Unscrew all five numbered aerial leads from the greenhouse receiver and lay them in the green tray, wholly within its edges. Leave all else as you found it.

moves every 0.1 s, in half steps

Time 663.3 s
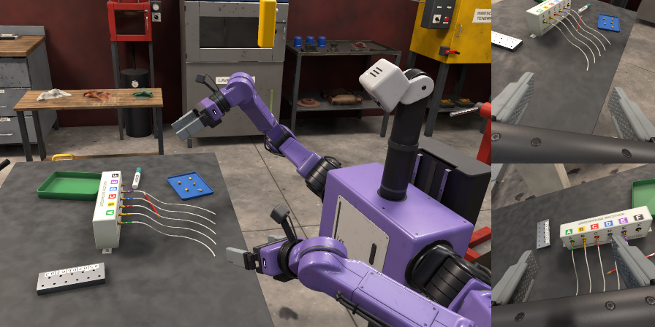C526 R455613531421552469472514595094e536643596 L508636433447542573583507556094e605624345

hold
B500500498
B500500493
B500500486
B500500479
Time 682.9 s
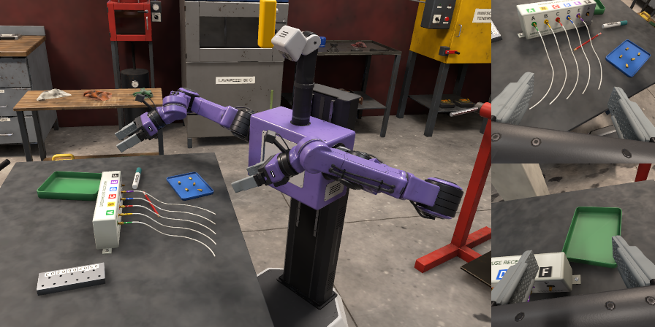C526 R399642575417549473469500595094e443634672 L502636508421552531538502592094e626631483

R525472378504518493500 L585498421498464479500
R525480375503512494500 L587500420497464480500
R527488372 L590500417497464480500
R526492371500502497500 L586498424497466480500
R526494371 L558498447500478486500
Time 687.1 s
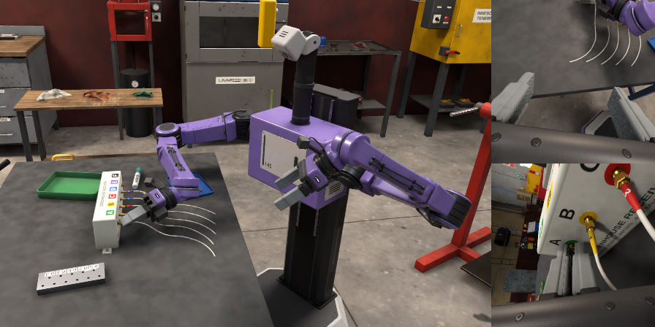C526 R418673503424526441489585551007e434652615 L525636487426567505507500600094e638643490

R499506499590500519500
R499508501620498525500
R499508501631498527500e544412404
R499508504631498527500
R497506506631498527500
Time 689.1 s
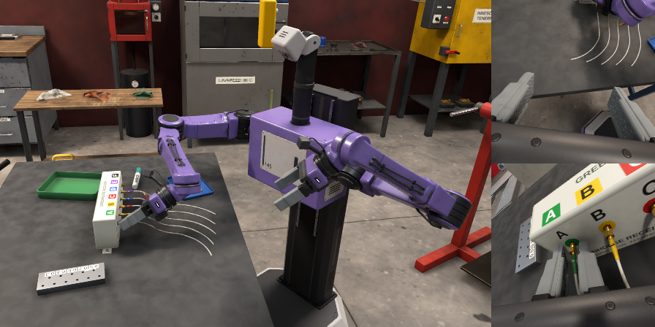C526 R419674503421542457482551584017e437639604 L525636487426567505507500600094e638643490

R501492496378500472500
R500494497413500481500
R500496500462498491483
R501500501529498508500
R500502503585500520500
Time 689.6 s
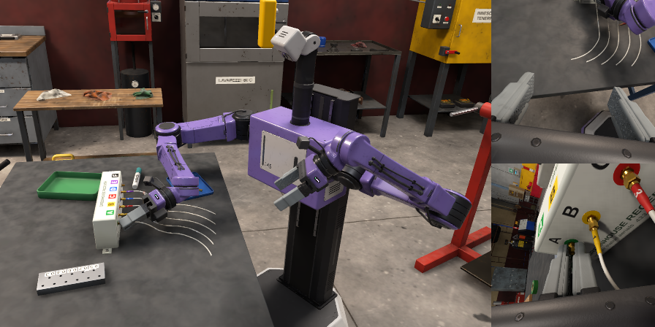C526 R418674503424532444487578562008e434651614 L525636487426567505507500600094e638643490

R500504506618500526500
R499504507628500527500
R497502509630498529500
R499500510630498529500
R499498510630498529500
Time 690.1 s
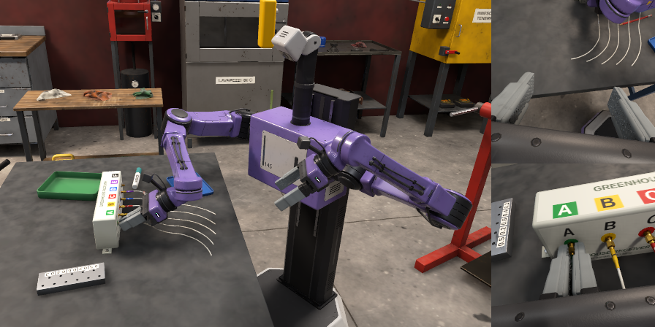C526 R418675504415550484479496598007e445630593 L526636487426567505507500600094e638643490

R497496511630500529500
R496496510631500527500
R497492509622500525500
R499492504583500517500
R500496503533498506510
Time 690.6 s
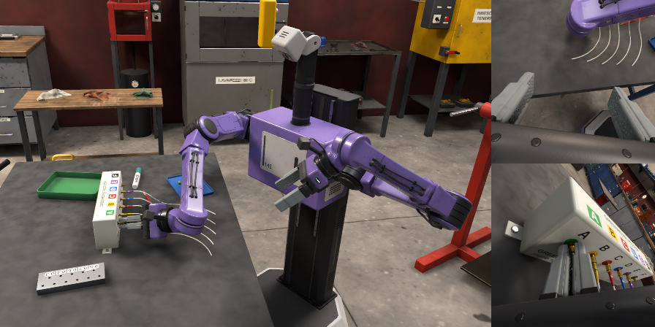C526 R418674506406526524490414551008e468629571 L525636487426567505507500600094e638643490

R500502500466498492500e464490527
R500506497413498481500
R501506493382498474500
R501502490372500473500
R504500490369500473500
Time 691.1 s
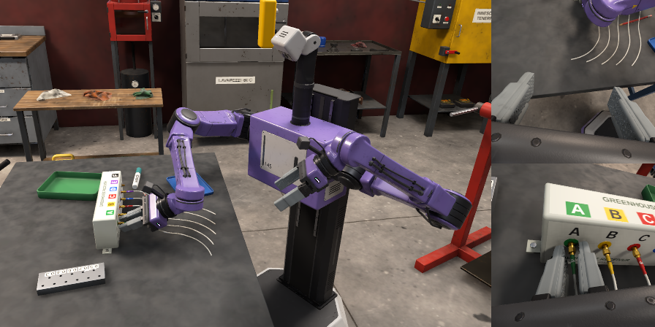C526 R418675505412547496480471593017e453627584 L525636487426567505507500600094e638643490

R503500491368500471500
R501498490369498470500
R500498492370500471500e435596607
R501496493370500471500
R501494496376500474500
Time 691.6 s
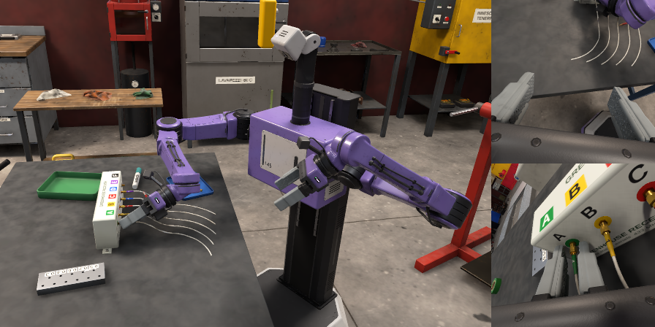C526 R418674503422537449485568572017e436644608 L525636487426567505507500600094e638643490

R501496499412498483500
R500498500462498494483
R500502500530500506500 L500500500
R500504503584500519500
R499506504618500526500
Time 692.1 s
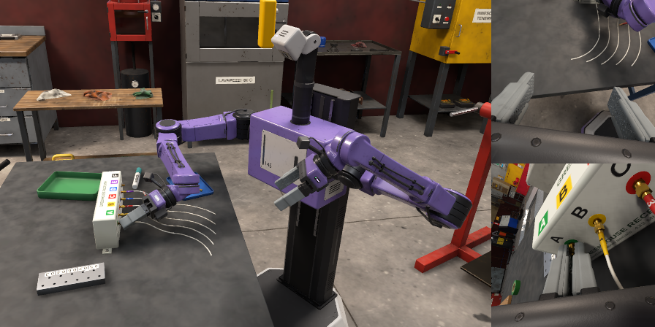C526 R418674503422538451484565575007e435647611 L525636487426567505507500600094e638642490

R499506507630498529500
R499504507631500527500
R497502509631500527500
R497502511631500527500
R497500511631498527500
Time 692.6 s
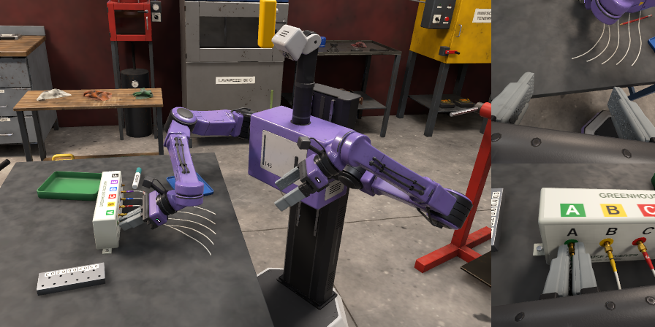C526 R418674505411546499481466592007e449628588 L526636487426567505507500600094e638642490

R497498511631500527500
R497496509622500525500
R499496507584500516500
R499496504540500507500
R499498504
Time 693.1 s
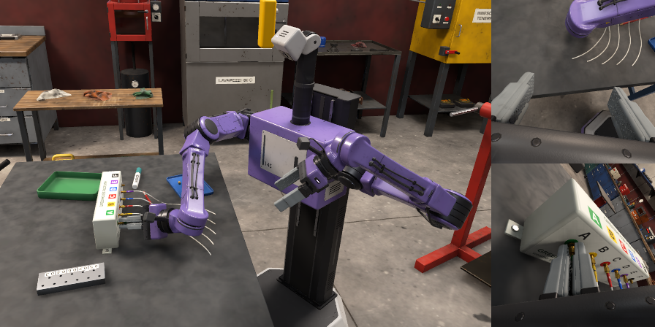C526 R418674506406525524489414549007e469629571 L525636487426567505507500600094e638642490

hold
hold
R499502504456500491510
R500506500410500481500
R501506496378500472500e389490591
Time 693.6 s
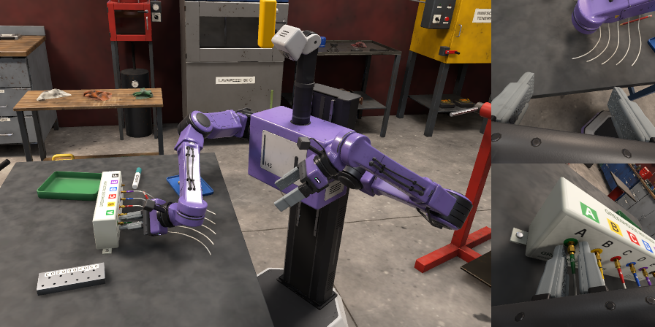C526 R418674506408537513484435574017e463626575 L525636487426567505507500600094e638642490

R503504491370500471500
R501500490370500471500 L500500500
R501498490370500471500
R501496490369500470500
R503496491368500471500
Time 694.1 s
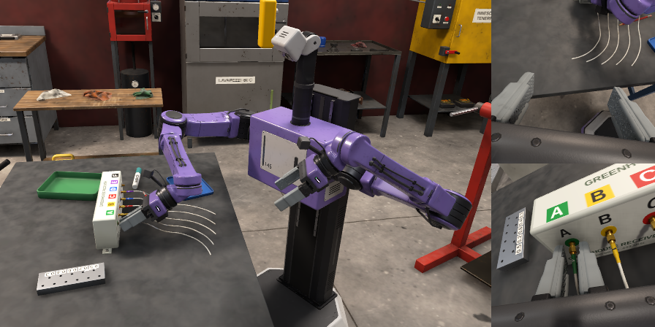C526 R419674503419547466480532592017e440634599 L525636487426567505507500600094e638643490

R501496493369500473500
R500494494376500474500
R500496497413498481500
R500498500462498491483
R501502501530498506500
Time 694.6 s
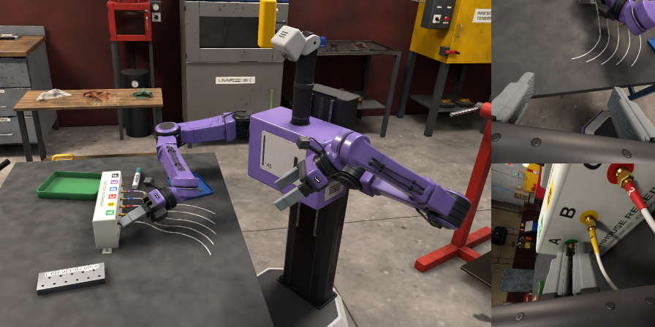C526 R418674503424527440489584552008e434651615 L525636487426567505507500600094e638643490

R500504503584500519500
R500506506618500526500
R499504507627500529500e544408407
R499504510630500529500 L499500499
R499502510630500529500
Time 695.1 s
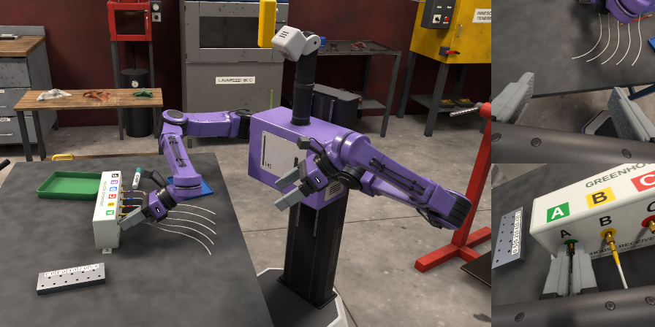C526 R418674504416550479480507598007e441633598 L526636487426567505507500600094e638643490

R497500511631498527500
R497498511631500527500
R497496511629500526500
R499494510621500526500
R499494507583500517500
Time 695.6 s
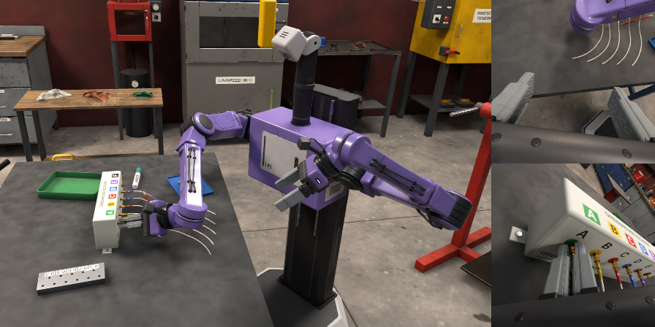C526 R418674506407529522488419557007e465627574 L526636486426567505507500600094e638643490

R499496504533500506510
R500502503466500492500
R501506499413498481500
R503506491383498475500e392488588
R503504489372498473500e386510604 L500500500
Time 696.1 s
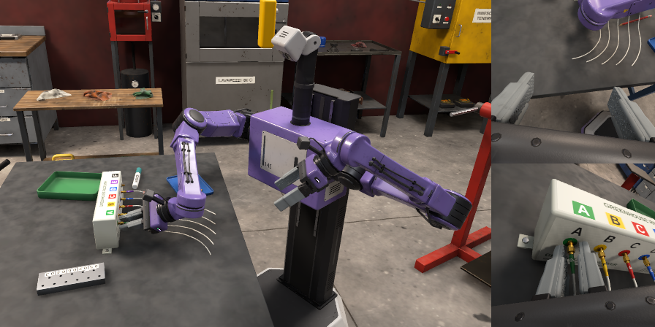C526 R418674505410543505481452585017e458626580 L525636487426567505507500600094e638643490

R501502490370500471500e391538609
R501500490369500470500
R501498490369500470500
R501498493369500473500
R500496494369500473500
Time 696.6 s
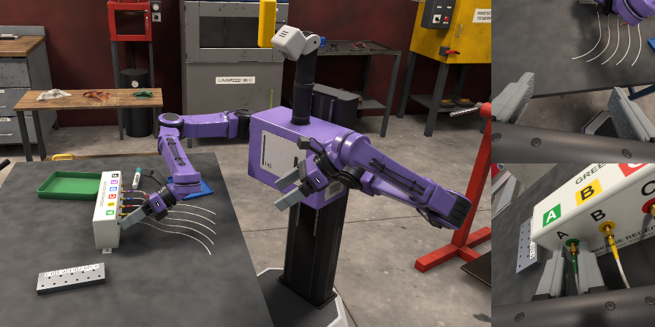C526 R419674503421543457482551584017e438638604 L525636487426567505507500600094e638643490

R501496496376500474500
R500496497413498481500 L499500501
R501500499463498493483
R500504500531500508500
R500506503584500519500
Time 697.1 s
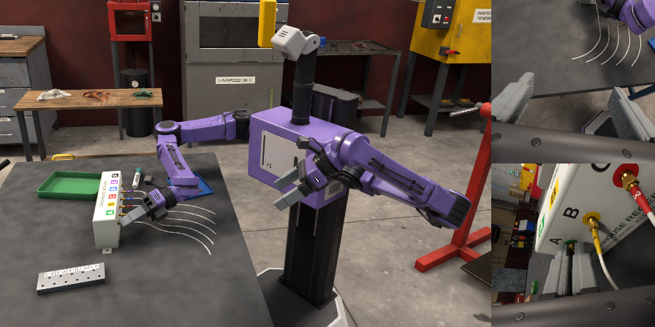C526 R418674503423532444487577562007e434649614 L525636487426567505507500600094e638643490

R500506503618500526500 L503500497
R500506506630498529500
R500504508632498529500
R500504508631500527500
R499502510630500529500
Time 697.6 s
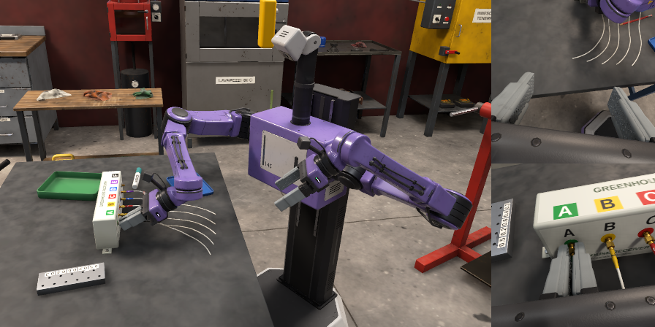C526 R418674504414549489480486597007e445629593 L526636487426567505507500600094e638643490

R497500511631500527500 L499500501
R497498511631500527500
R499496510622500525500
R500496508584500516500
R500498506533500506510
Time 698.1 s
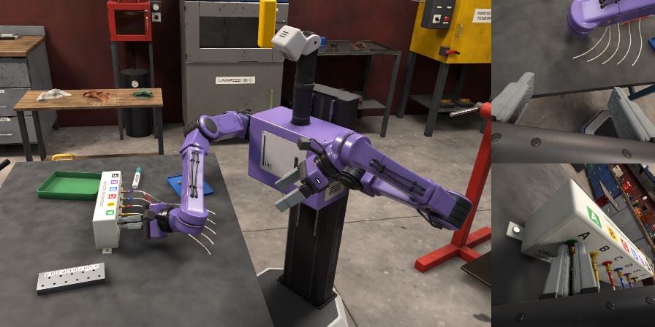C526 R418674505406526523489416553007e468628572 L526636486426567505507500600094e638643490

R499502504466500492500
R500506500413500481500e418484560
R501506493382498474500
R503504489372498473500
R503500489370500471500
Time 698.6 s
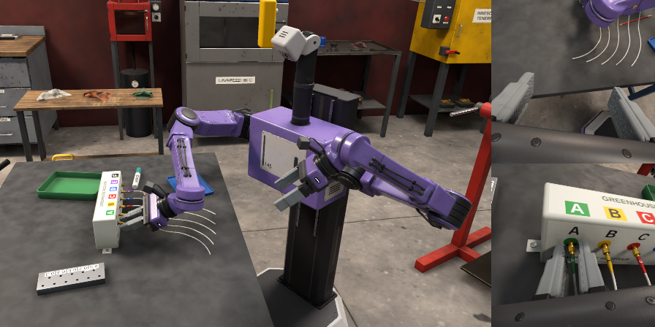C526 R418675505412547495480471594017e453626585 L525636487426567505507500600094e638643490

R503500491370500471500
R501498490370500471500
R500498492370500471500
R498496493370500471500
R501496496376498474500
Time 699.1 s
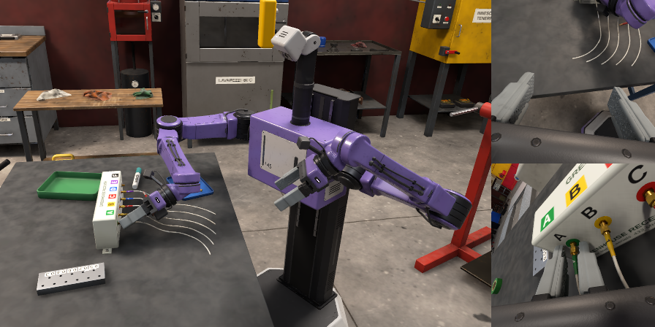C526 R419673503422537449485568572017e436642608 L525636487426567505507500600094e638643490

R501498499413498481500
R501500501463498493483
R500504500533500509500
R500506503590500521500
R500506503627500529500
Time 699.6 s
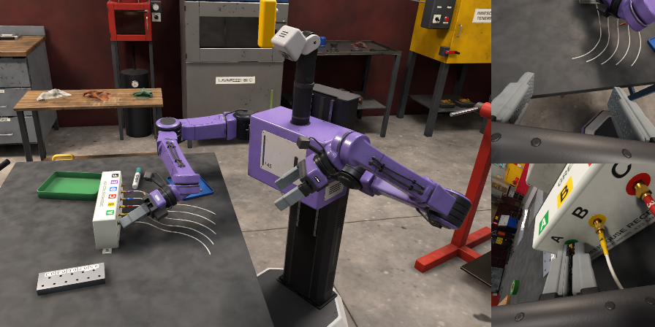C526 R419674503422539451484563576007e435645611 L525636487426567505507500600094e638643490

R500506506640500530500
R500506508641498531500
R502504510640498530500
R503502511640498530500
R502500513639500527500 L497500500
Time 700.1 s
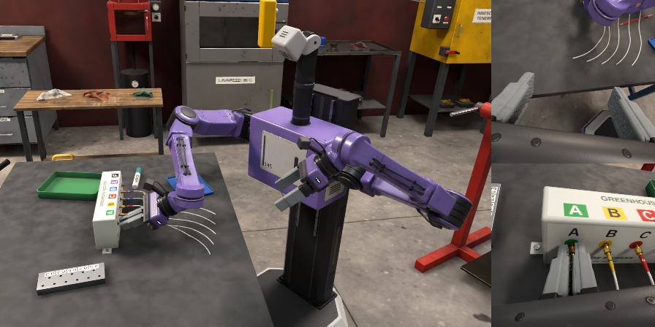C526 R418674505410544502481457588007e452626586 L526636487426567505507500600094e638643490

R503498514639502527500
R505494513629502526500
R507494510590502519500
hold
R507496507513500501500
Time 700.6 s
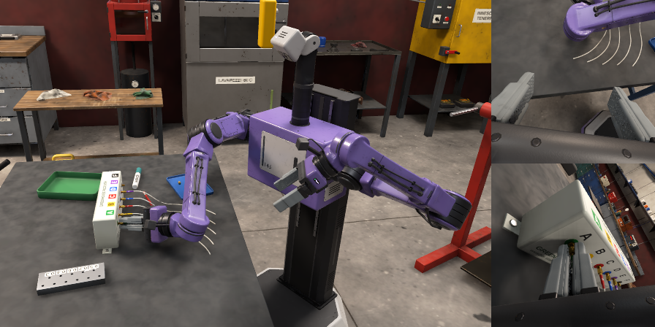C526 R418673506405519526492408537007e473630569 L525636486426567505507500600094e638643490

hold
hold
hold
R503502506452502490510 L504498504
R500506503405502479500e415472558
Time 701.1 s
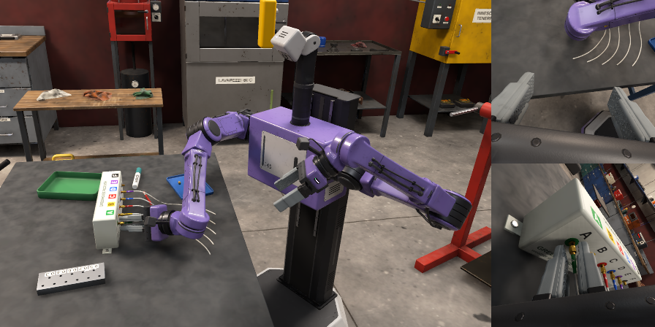C526 R419674506406526523489414550017e471629570 L525636487426567506507500600094e638643490

R499506499370502471500
R497506492363502470500
R500504489360500470500
R503500489360500470500
R503498491360500470500
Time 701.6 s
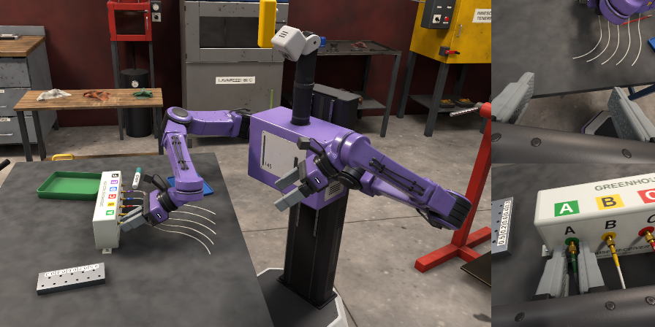C526 R419674504416549479479506598017e445629593 L526636487426567505507500600094e638643490

R500496492362500469500
R500496492360500470500
R500494494368498471500e466608592
R503496497406498480500
R499498501459498491483
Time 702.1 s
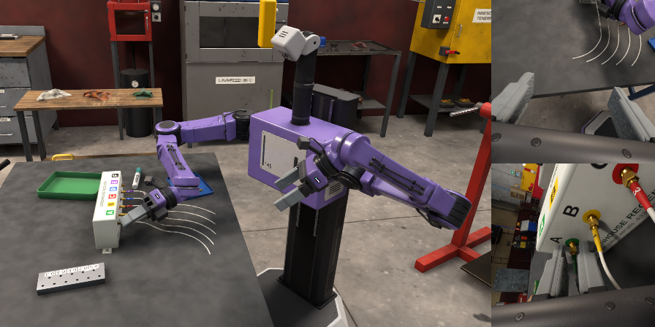C526 R419673503424527440489585552015e434649614 L525636487426567505507500600094e638643490

R499502501533500509500
R500504503591500520500 L500500500
R499506504627500529500 L501500499
R499506507637500530500 L499500499
R499504510640500530500
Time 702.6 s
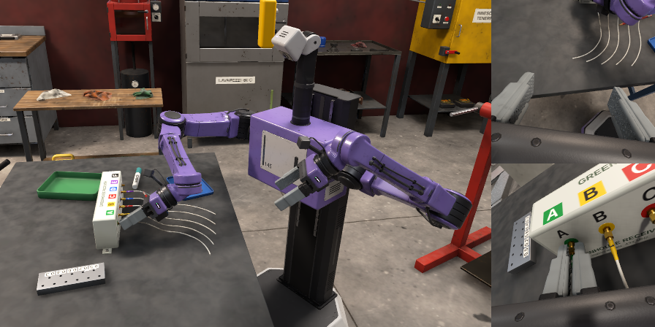C526 R419674504419547466481534592007e439636602 L526636487426567505507500600094e638643490

R502502510640498530500 L499500499
R500500511640498530500
R502496513640500530500
R502494513641502528500
R505492510631502527500
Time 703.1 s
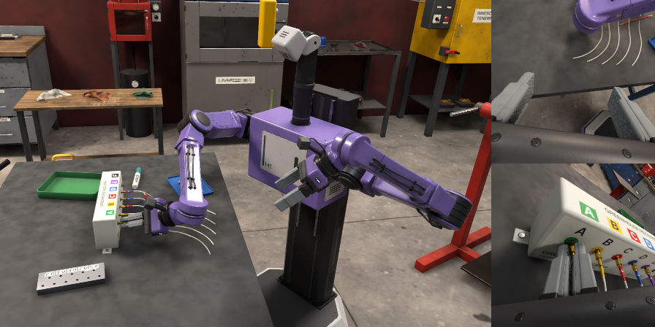C526 R419674506407531519487422562007e463626576 L526636487426567505507500600094e638643490

R504492507590502519500
hold
R501496501513500504500
hold
hold
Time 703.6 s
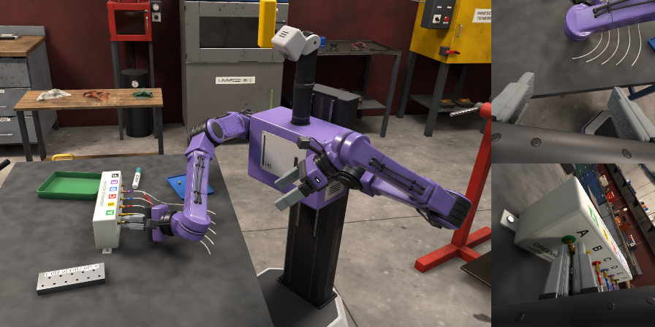C526 R419673507405518527493407537007e473630569 L525636487426567505507500600094e638643490

R510498501487500496500
R518490504474500492500
R518476504463502490500 L501500501
R509464503461504488500
R501458501460504487500
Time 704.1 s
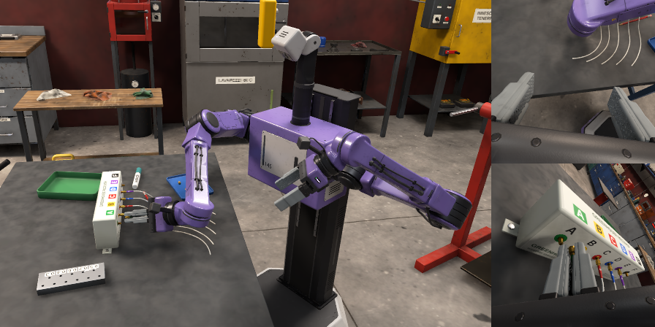C526 R422668507407530523488418556007e469624572 L526636487426567505507500600094e638643490

R497456500460504487500
R496454502457504487500
R492450503459504486500
R486446509459504486500
R476442516460506484500e452476554 L499500501
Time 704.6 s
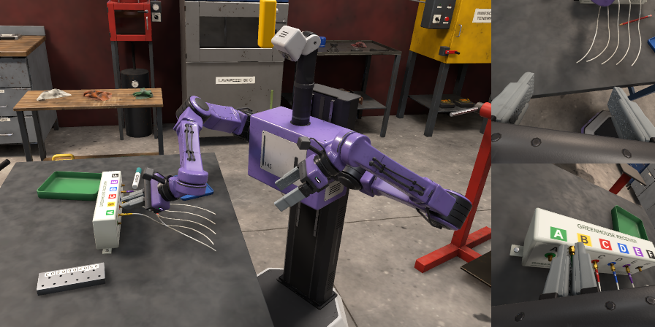C526 R420657508412546513482443580007e461616581 L526636487426567505507500600094e638643490

R465438525460506484500
R456432532461506483500
R447426538461504483500
R446424540461504480500
R445422541461504480500
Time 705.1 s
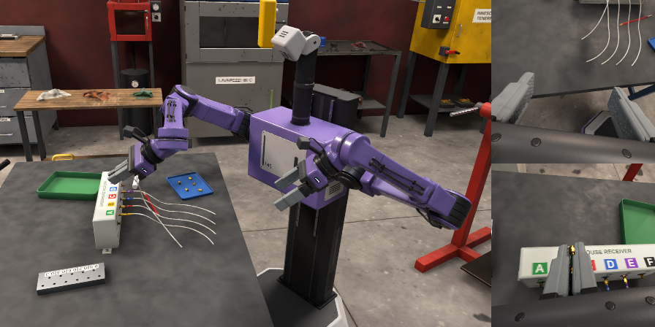C526 R410641515420560500479473594007e449611597 L525636487426567505507500600094e638643490

R447428538464504483500
R464450527476502488500
R482476513
R496494502 L501500499
hold
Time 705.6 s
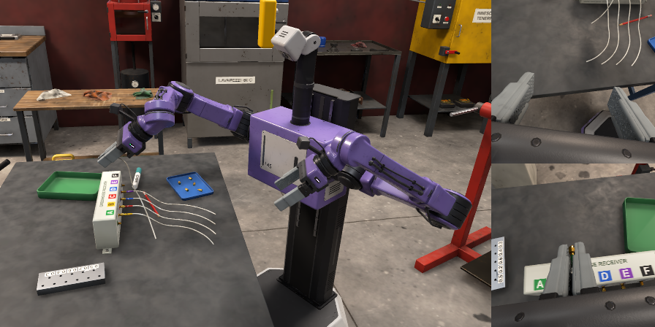C526 R404633519424565492479488597007e445610607 L525636487426567505507500600094e638643490

R501500499
hold
hold
R495456506496500502500
R490410510490502505500
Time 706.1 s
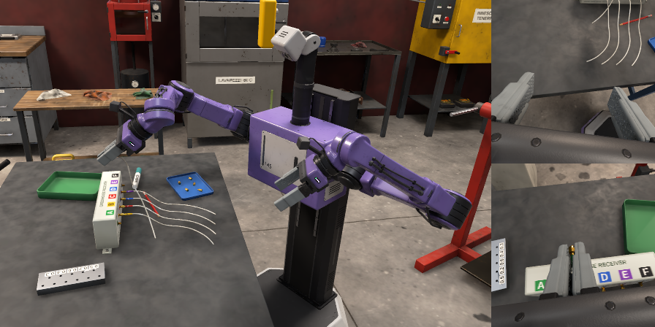C526 R403629520424564491479489597007e445610607 L525636487426567505507500600094e638643490

R484376520487504505500
R481374526487506507500
R471380536487508507500
R465388546487512507500
R452398562487516507500
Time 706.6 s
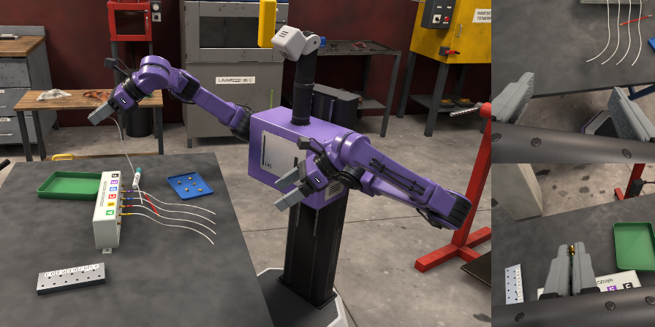C526 R398602527421560490486498599007e450601610 L525636487426567505507500600094e638643490

R443412575486520509500
R433432585486522509500
R425450591485524508500
R419468597486526506500
R415482601486528506500
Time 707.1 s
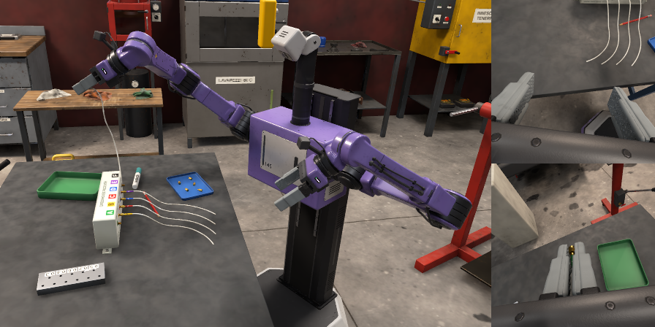C526 R381589547416555498504509600007e449598618 L525636487426567505507500600094e638643490

R412494599486530506500e477520539
R412504596485530508500
R411514592485530508500
R408520592485530508500
R408528589483532509500
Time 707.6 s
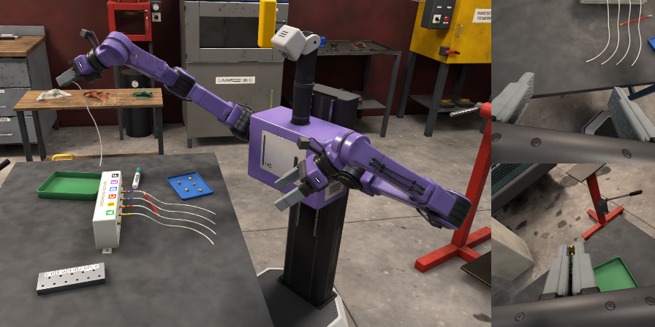C526 R361591569415551512526522594007e444603626 L525636487426567505507500600094e638643490

R406534585483532512500
R406544576483532512500
R407550569483534512500
R411560562485534513500 L499500499
R418568552486534515500
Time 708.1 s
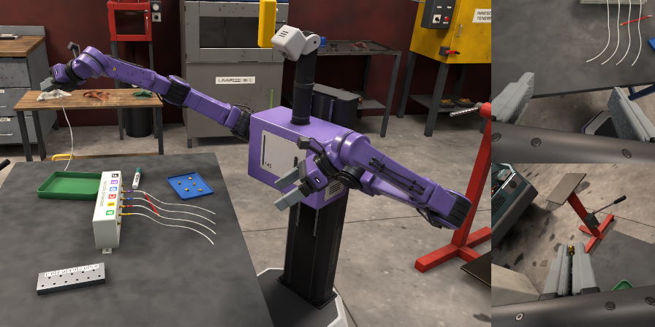C526 R340602586416546528547537580007e440610626 L525636487426567505507500600094e638643490

R432576537489530512500
R450582521490524507500
R476586505494516500500
R497588492500510494500
R519590477503502489500
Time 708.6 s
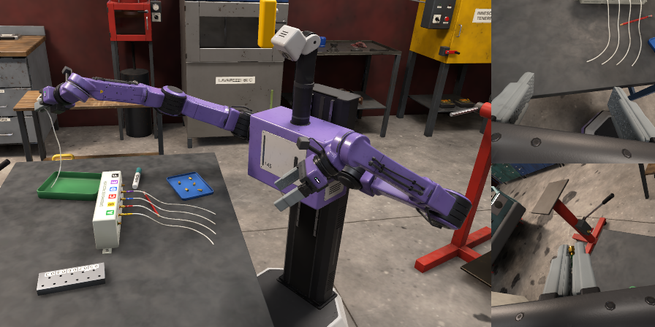C526 R332621589420546539558541571007e437618621 L525636487426567505507500600094e638643490

R532594467505496483500
R541600459506488479500
R541606456509482476500
R533614457511474474500
R521618457511470474500e488544519
